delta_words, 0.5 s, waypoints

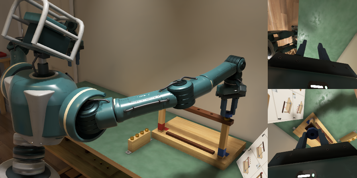R 398 508 1052, 0 100 -1, -94 0 -34, 38. L -317 430 1466, -1 100 0, 69 0 73, 39. Base. Camera 764, 1 36 93, 100 -2 0

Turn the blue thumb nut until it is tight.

R right 1 away 1 cw 65 close 38 L right 0 B500500500
